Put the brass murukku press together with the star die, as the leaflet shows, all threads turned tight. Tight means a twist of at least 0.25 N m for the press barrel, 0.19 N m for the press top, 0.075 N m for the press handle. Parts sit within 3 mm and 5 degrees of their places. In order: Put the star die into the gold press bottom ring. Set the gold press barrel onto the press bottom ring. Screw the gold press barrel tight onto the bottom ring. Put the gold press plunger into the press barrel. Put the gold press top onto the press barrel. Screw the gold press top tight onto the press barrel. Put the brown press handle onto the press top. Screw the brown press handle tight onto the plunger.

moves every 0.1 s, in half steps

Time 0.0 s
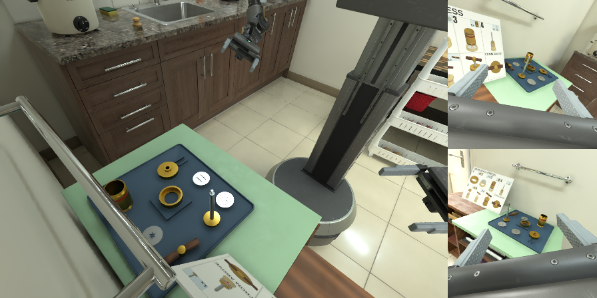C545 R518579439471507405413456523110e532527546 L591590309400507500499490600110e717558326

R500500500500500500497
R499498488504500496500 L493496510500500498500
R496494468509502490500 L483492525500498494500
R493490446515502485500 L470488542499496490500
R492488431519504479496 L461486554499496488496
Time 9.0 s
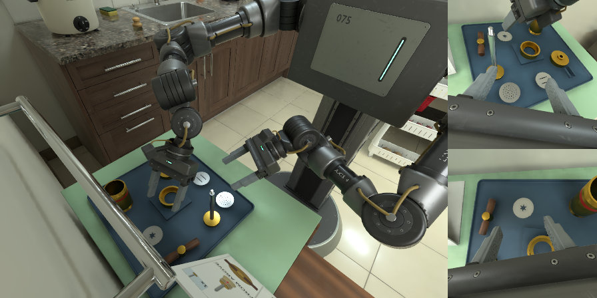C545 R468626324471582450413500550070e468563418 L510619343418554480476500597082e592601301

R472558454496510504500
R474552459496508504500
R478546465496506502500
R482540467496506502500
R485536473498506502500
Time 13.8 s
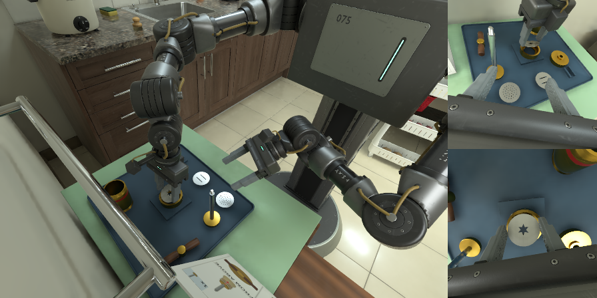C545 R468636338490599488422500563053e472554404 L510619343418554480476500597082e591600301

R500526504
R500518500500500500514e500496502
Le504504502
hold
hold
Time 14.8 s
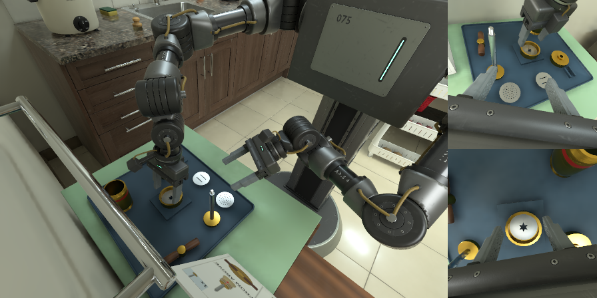C545 R467636337487598484422500563067e470552407 L510619343418554480476500597082e592601301

R460446496481500515503
R434452494479500517500
R416460493477500519500
R410466495477500519500
R416470495479500517503
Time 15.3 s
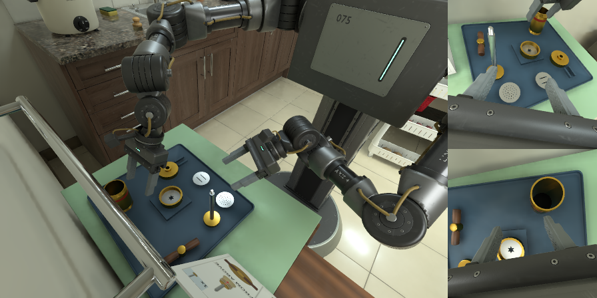C545 R448624336472589465422500563073e465548418 L510619343418554480476500597082e592601301

R426476496481500515500
R434480496483502513500
R448488497485500511500
R460494498487500511500
R476506499489500509500
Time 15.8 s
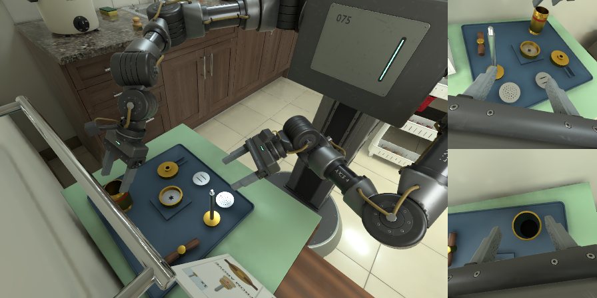C545 R435620335464582455422500563073e463550427 L510619343418554480476500597082e592601301

R488514499492500508500
R498514500
hold
hold
hold
R500512500
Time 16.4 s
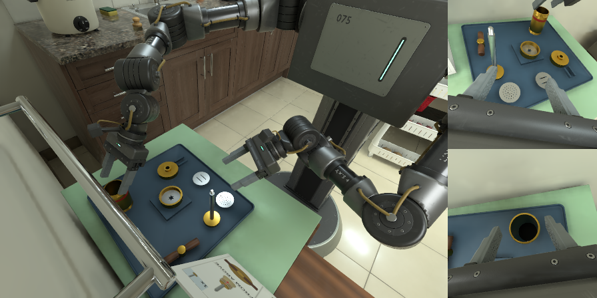C545 R434622335461579452422500563073e463552429 L510619343418554480476500597082e592601301

R498524498
R498530498
R500528498
R502522500
R502518500
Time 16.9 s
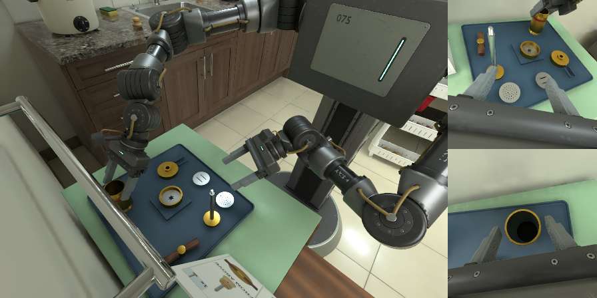C545 R433629335461579452422500563073e464556428 L510619343418554480476500597082e592601301

hold
hold
hold
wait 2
R500500502500500500472
hold
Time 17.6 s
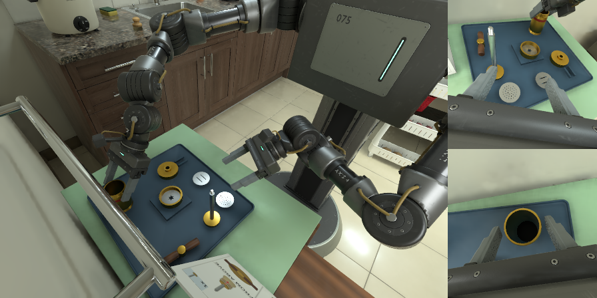C545 R433630335461579452422500563069e464556428 L510619343418554480476500597082e592601301

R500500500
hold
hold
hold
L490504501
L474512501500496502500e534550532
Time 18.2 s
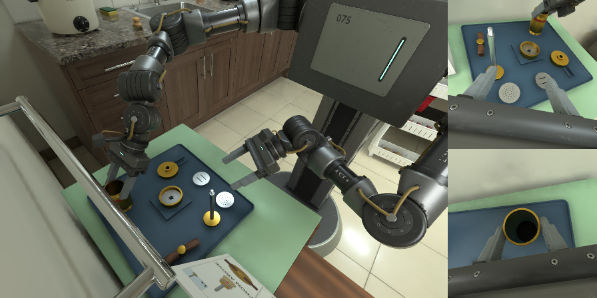C545 R433630335461579452422500563056e464556428 L509619344418554480476500597082e593603302

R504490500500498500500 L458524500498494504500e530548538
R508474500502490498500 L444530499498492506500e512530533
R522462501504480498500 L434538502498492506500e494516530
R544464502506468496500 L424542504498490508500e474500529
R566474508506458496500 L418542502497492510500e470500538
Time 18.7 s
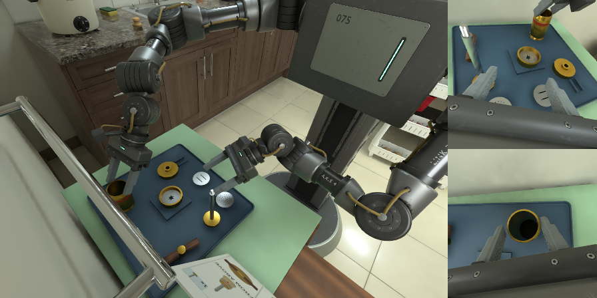C545 R438624335468581450415499553059e463552430 L494627344418550473469501595082e594609311

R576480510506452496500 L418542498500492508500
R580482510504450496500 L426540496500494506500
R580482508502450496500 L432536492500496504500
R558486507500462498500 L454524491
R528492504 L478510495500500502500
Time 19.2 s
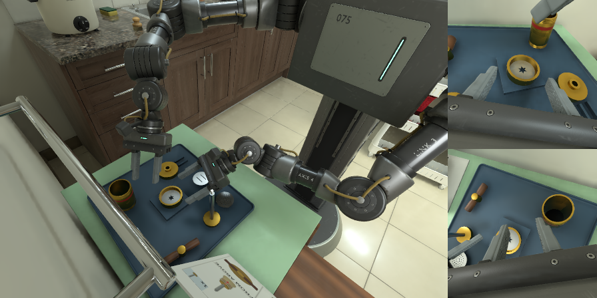C545 R456620337491583444401500515045e462548436 L477636342417546468464500593082e588610322

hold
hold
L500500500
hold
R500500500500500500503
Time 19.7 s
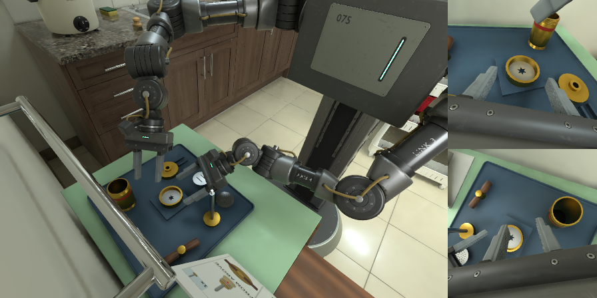C545 R457619337493583444401500513045e462548437 L476637342417546468465500594082e588610322

R494500500500504500500
R484500499500512500508
R476500499500518502500
R470502498500522502506
R462502498500524502500
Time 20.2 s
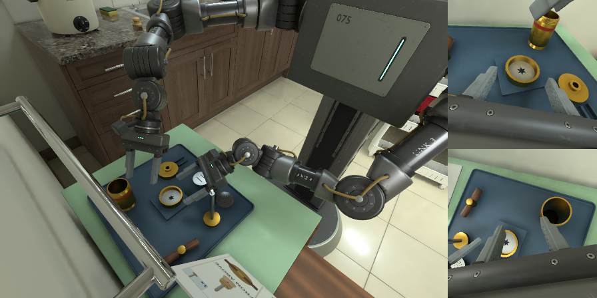C545 R451620337485582446403500526059e462549436 L476637342417546468465500594082e588610322

R458502498500528500505
R458500498498530502500
R460502498498528502505
R462502498498526502500
R464502498496524502503
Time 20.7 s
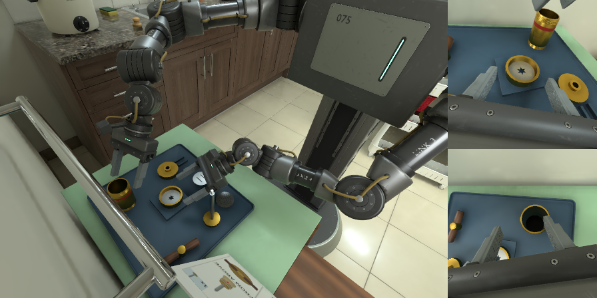C545 R441620336472582449412499548072e462550432 L476637342417546468465500594082e588610322

R470500498496520502500
R474502501496518502500
R480502499498516502500
R486506499498514502500
R492506500498512502500
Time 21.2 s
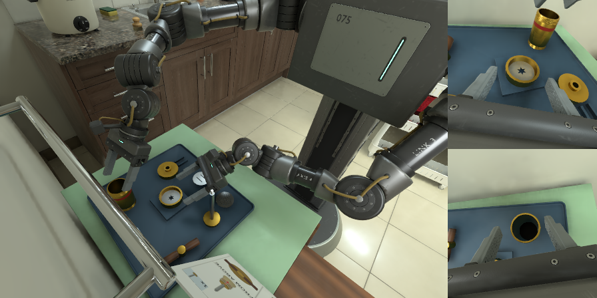C545 R436621336464580452420500560072e463551430 L476637342417546468465500594082e588610322

R496508500498508502500
R500504500498504502500
R500502500
hold
hold
R500512500
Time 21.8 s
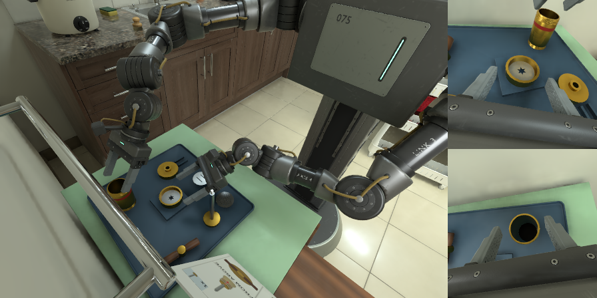C545 R435622336462579452422500563072e463552430 L476637342417546468465500594082e588610322

R500524500
R500532500
R500528498500502500500
R500524500
R502518500
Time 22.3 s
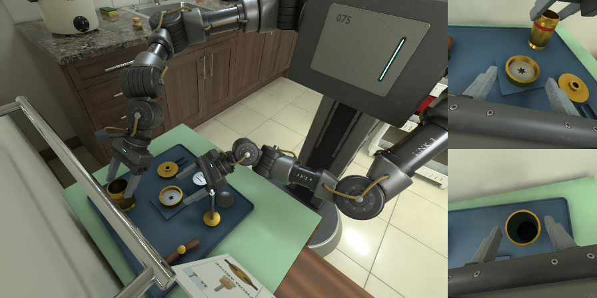C545 R435628336461579453422500563072e464556429 L476637342417546468465500594082e588610322

hold
R500502500
hold
R500500500
hold
R500500500500500500473
hold
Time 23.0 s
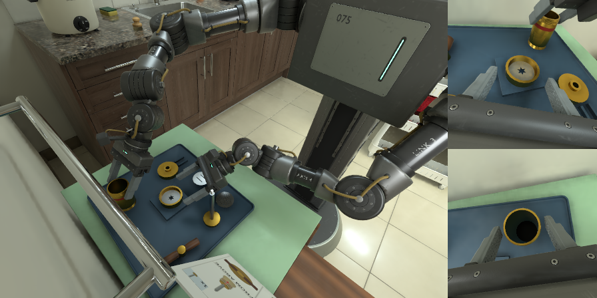C545 R435630336461579453422500563072e464557429 L476637342417546468465500594082e588610322

hold
hold
hold
hold
R504490500500496500500 L492504496
R510474501502488498500 L476512491
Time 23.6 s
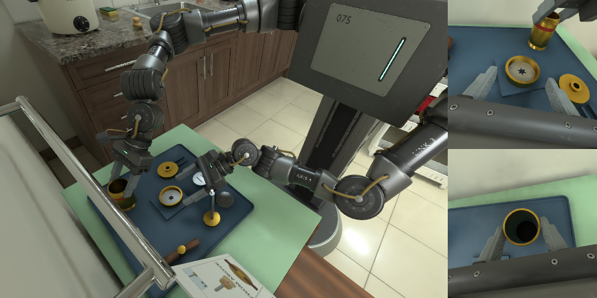C545 R436629336462579452421500562057e464557430 L475637341417546468465500593082e587610323

R522462501504478498500 L465518488
R540464502506468498500 L463518488
R562470505506460498500 L469516488
R574472506506452496500 L474512491500498500500
R576476506504450496500 L484508495
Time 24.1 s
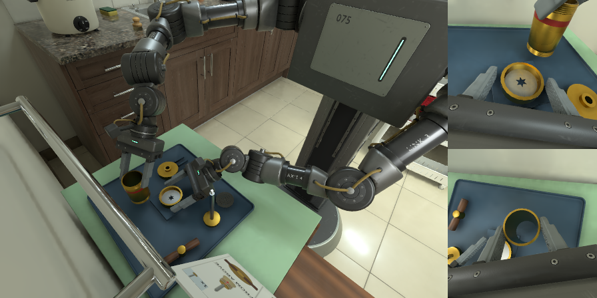C545 R447622337478582448407499538057e462551434 L467642339417546468464500593082e583608327

R576476506500450498500e495478524
R572478506498452498500 L500500500
R566478506496456500500
R556484503494462500500
R546492505494468500500
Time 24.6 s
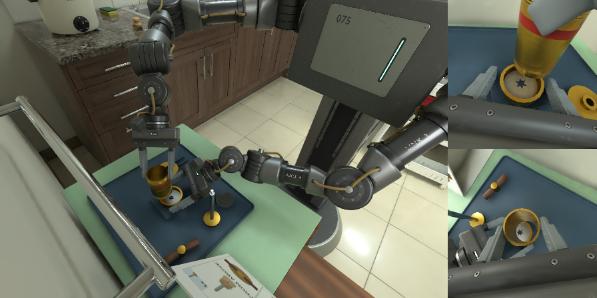C545 R464618339502581442400500496057e461547439 L466642338417546468464500593082e582608328

R536502504494472500500 L500500500
R526510501494476500500
R516518501496480500500
R508518500496486500500
R504514500496492500500
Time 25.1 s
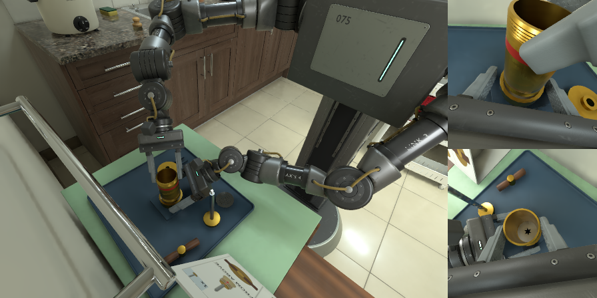C545 R469622339513579440402500479057e461550440 L466642338417546468464500593082e582608328

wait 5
R502496500
hold
hold
R500496500
hold
hold
hold
R500498502
R500500502
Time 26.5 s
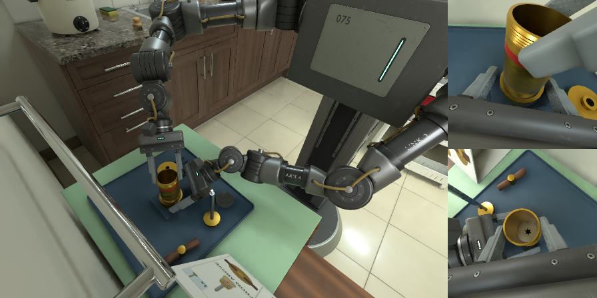C545 R469622339513579440402500478057e461551441 L466642338417546468464500593082e582608328

R500504502
R500506500
R500506500
R502506500
R502508502
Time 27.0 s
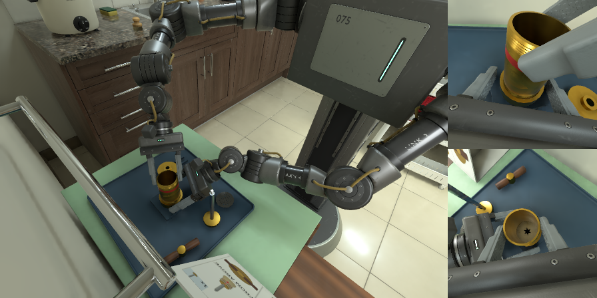C545 R469624339513579440402500478057e462552441 L466642338417546468464500593082e582608328

hold
R500502500
hold
hold
L500500500500500500473
hold
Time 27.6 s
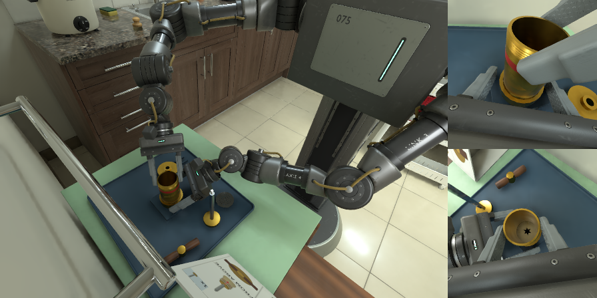C545 R469624339513579440402500478057e462552441 L466642338417546468464500593081e582608328

hold
hold
hold
hold
hold
hold
R500498500
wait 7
R500500500500500500514
hold
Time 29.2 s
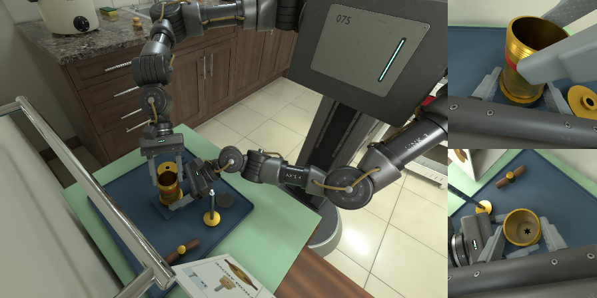C545 R469624339513579440402500478059e462552441 L466642338417546468464500593067e582608328

hold
hold
R502500500504498502500
R502502500514492509500
R502504500525486515500
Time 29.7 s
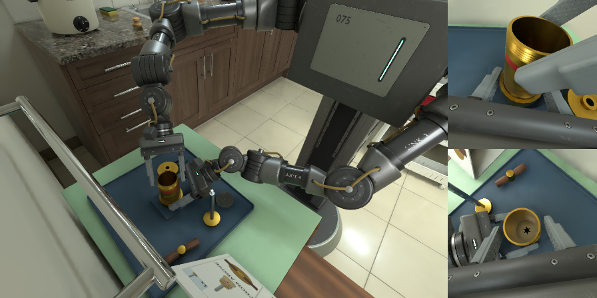C545 R469625339513581443403499476071e462551438 L466642339417546468464500593067e582608328

R500504498535480518500
R500502500541478520500
R500502502543476520500
R500500502545474520500
R500498502545474516500
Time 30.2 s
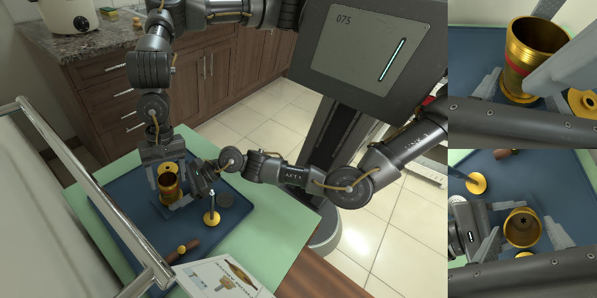C545 R469626339507595471409494459071e466540415 L466642339417545468464500593067e582608328

R500498502541468514500
R500498502527450514500
R500498502513428511500
R500498502508418506500
R500500502506416504500
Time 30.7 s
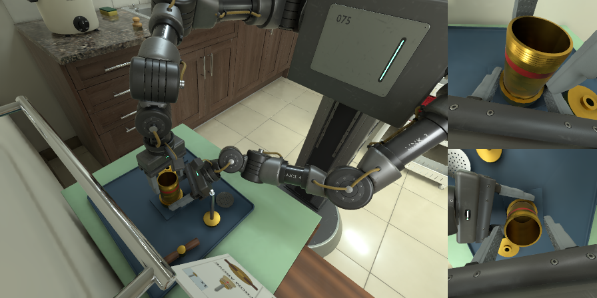C545 R469625340501600496436497423071e474533399 L466642338417545468464500593067e582608328

R500500500506420502500
R500500500506432502500
R500500500504458500500
hold
hold
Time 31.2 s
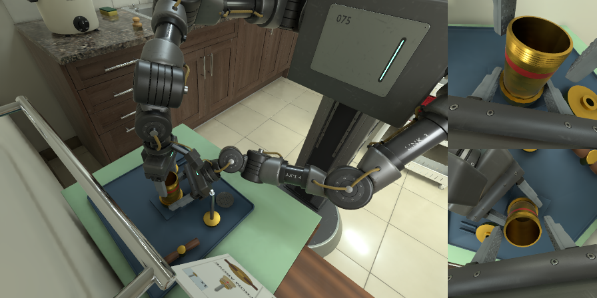C545 R469625340500600501485501401071e477530395 L466642338417545468464500593067e582608328

hold
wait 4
R500500502500500500474
hold
hold
R502500500
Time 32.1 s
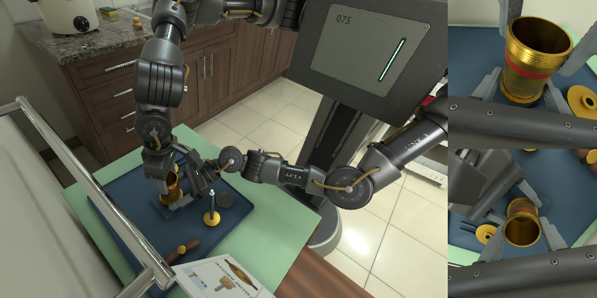C545 R469625340500600500485500401057e476530395 L466642339417546468464500593067e582608328

R502500500500510500500
R502500500500550500500
R502500500500590500500
R502500500500612500500
R502500500500616500500e494516508
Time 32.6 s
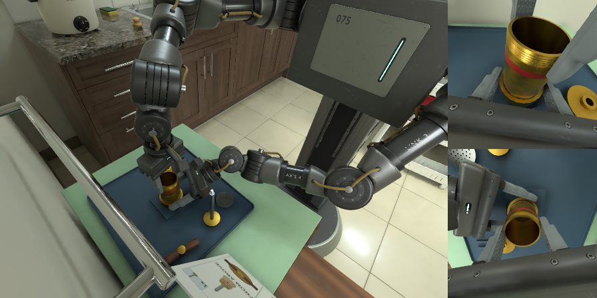C545 R469625340500600500438500422056e476533396 L466642339417546468464500593067e582608328

R502500500500616500500e498504502
R500500500500616500500e502498498
R500500500500618500500
R500500502500616500500e498504504
R500500502500616500500
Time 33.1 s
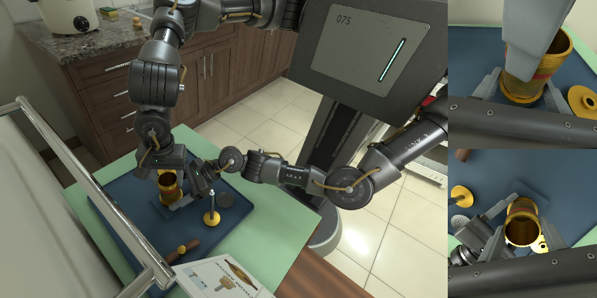C545 R469625340501600500401501511056e475535397 L466642338417546468464500593067e582608328

R500500502500616500500e502498500
R500500502502618500500e500496500
R500500500502616500500e500496498
R500500502502616500500e500498498
R500500502500618500500e500498500
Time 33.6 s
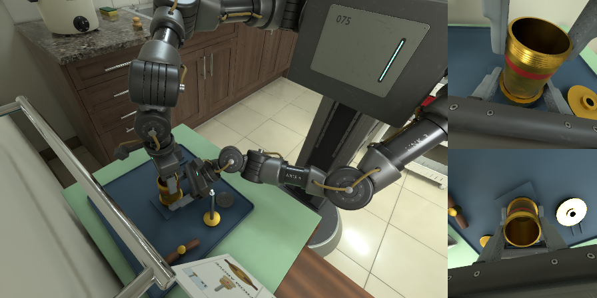C545 R469625340500600500457501590056e475535397 L466642338417546468464500593067e582608328

R500500502502616500500e500498500
R500500502502616500500e500500500
R500500500502616500500e502500496
R500500502500618500500e500498500
R500500502500618500500e500498500
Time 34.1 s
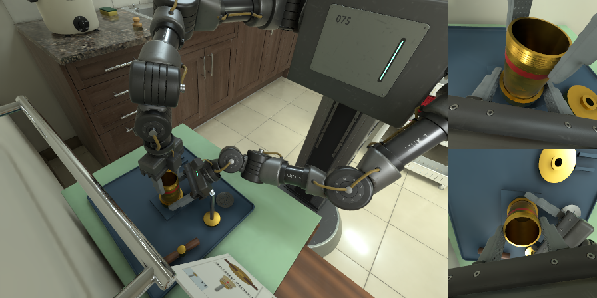C545 R469626340500600499554501584056e475534397 L466642339417546468464500593067e582608328

R500500502500616500500e500498500
R500500502502618498500e502498496
R500500502502618500500e502502496
R500500502500616500500e502498498
R500500502500616500500
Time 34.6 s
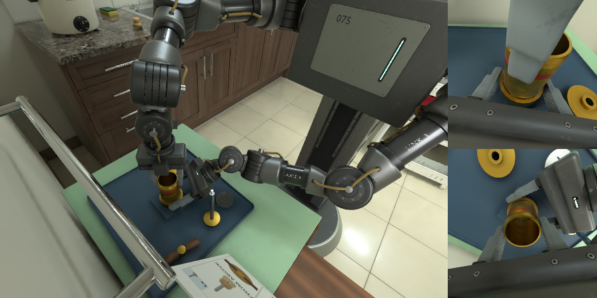C545 R469626340500600500600500498056e475534396 L466642339417546468464500593067e582608328

R502500502500616500500e500498500
R502500502500618500500
R502500502500618500500
R500500502500606498500e498520504
R500500502500566498500
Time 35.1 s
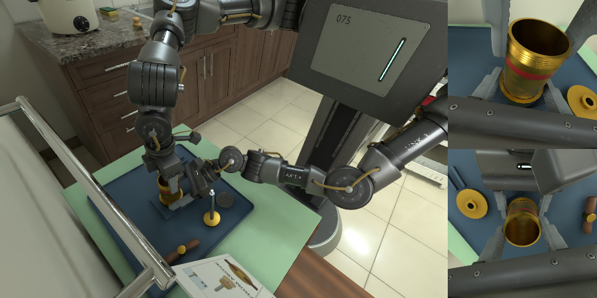C545 R469626340499600500559500419056e475537397 L466642339417545468464500593067e582608328

R502500500500526500500
hold
hold
R502500500500500500510
R502500500500500500509
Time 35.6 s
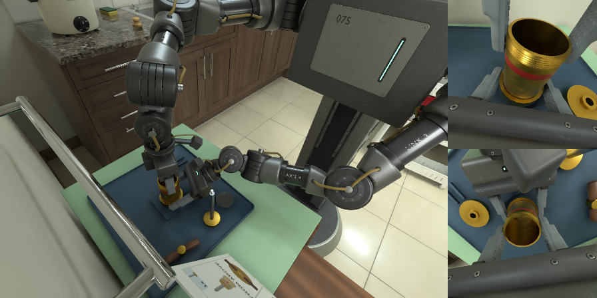C545 R469626340500600500542500409056e475538397 L466642339417546468464500593067e582608328

hold
R500500500
R500500500500498500500
R500500500500470500500
R500498500500426500500
R500498500500394500500e502474498
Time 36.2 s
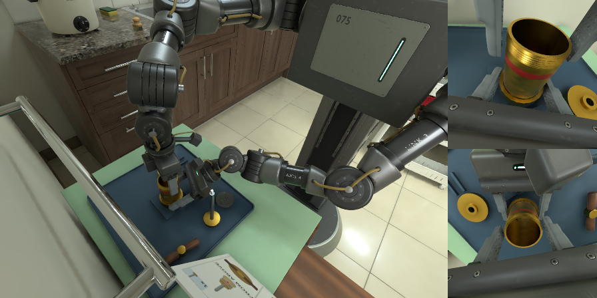C545 R469626340500600500561500421065e475537397 L466642339417545468464500593067e582608328

R500500498500384500500
R500500498500382500500
R500500500500382500500
R500498500500384500500e508468492
R502500500500384500500
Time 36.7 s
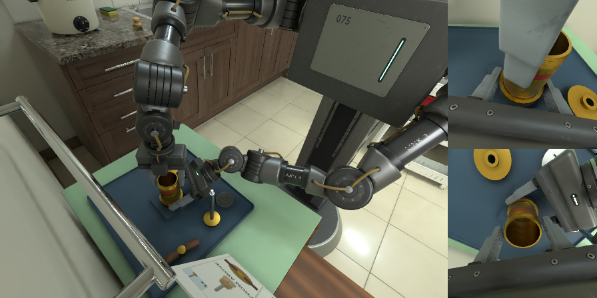C545 R469626340500600500599500511065e476530395 L466642339417545468464500593067e582608328

R500498500500382500500
R500500502500382500500e504490496
R500498500500382500500e500500500
R502500500500382500500e498506502
R500500500500382500500
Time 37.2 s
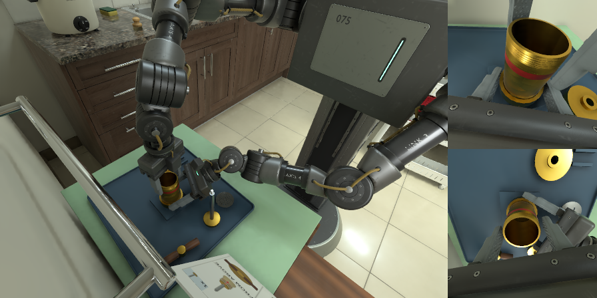C545 R469626340500600500542500591065e477527395 L466642338417545468464500593067e582608328

R500500500500384500500e502496498
R500498498500384500500e500500500
R500500500500382500500e500500500
R500500500500382500500e500500500
R502500500500382500500e498504502
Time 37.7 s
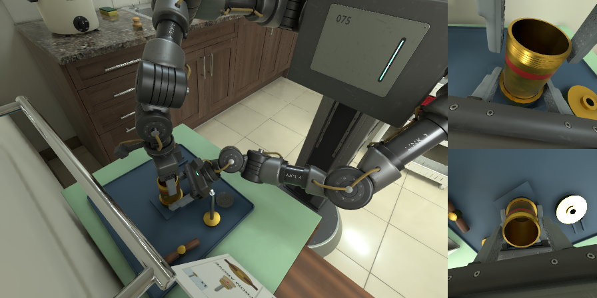C545 R469626340500600500444500583065e478527394 L466642338417545468464500593067e582608328

R502500500500382500500
R500500500500382500500e500500500
R500500500500382500500e498502504
R500500500500382500500e498502504
R500500500500384500500e500500500
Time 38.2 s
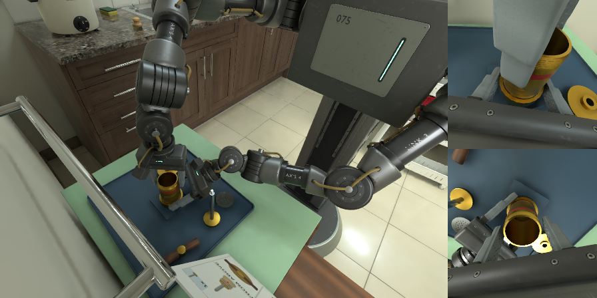C545 R469626340500600500400500496065e478527394 L466642338417545468464500593067e582608328

R500498500500382500500e500500500
R500500500500382500500e500500500
R500500500500382500500e500500500
R502500500500384500500
R502500500500382500500
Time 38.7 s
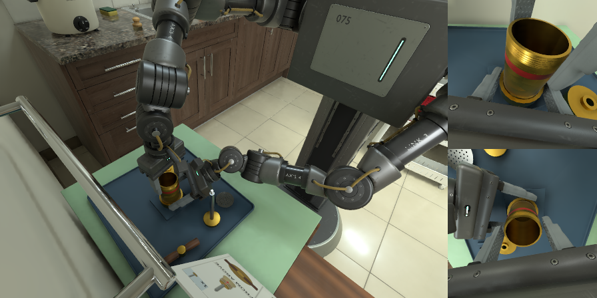C545 R469626340500600500443500418065e478526394 L466642338417545468464500593067e582608328

R500498500500410500500
R498498500500456500500
hold
R500500500500500500480
hold
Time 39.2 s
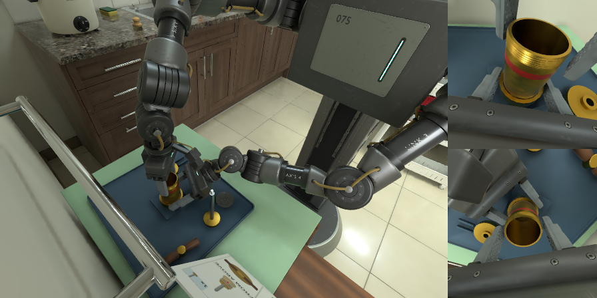C545 R469626340500600500490500400065e479524393 L466642338417545468464500593067e582608328

hold
hold
hold
R502500500500528500500
R502500500500572500500
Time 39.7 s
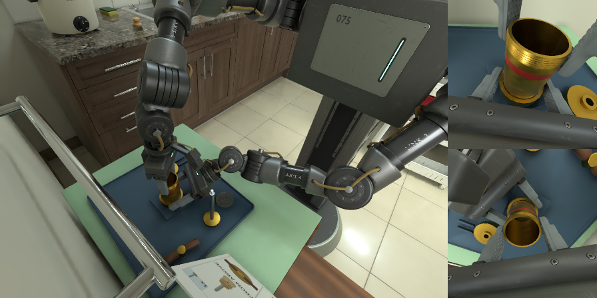C545 R469626340500600500484500401057e479524393 L466642339417546468464500593067e582608328

R502500500500606500500
R500500502500616500500
R500500502500618500500
R500500500500616500500
R500500500500620500500
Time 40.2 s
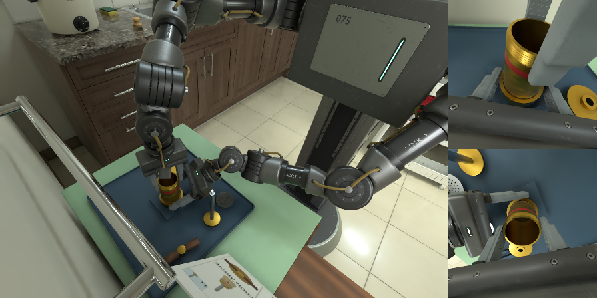C545 R469626340500600500410500457057e476531395 L466642339417546468464500593067e582608328

R500500500500618500500
R500500500500618500500e491518510
R500500500500616500500e494510506
R500500500500618500500e498500502
R500500500500618500500e498500502
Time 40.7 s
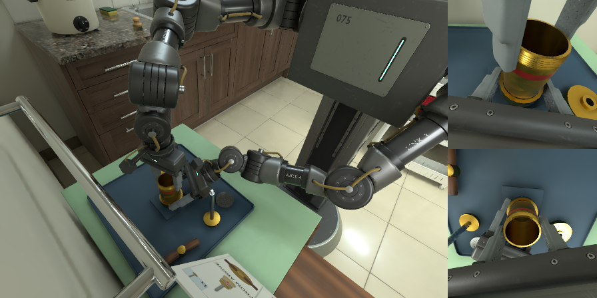C545 R469626340501600500417500555057e475535396 L466642339417546468464500593067e582608328

R502500502500618500500e500500502
R500500502500616500500e498498504
R500500502500618500500e500502502
R500500502500618500500e500496500
R500500502500620500500 Le502498500
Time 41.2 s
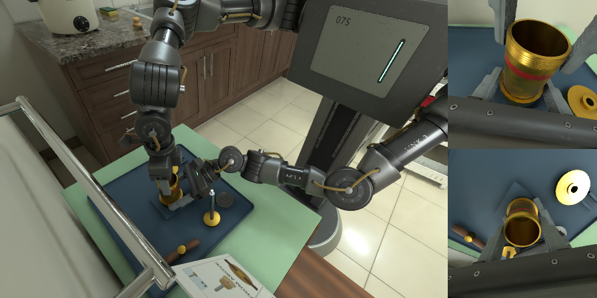C545 R469626340500600500494500600057e475535397 L466642339417546468464500593067e582608328

R500500502500618500500e502500500
R500500502502616500500e502498496 Le502508496
R500500500502616500500e500496498
R500500502500618500500e500498500
R502500504502618500500e500500498
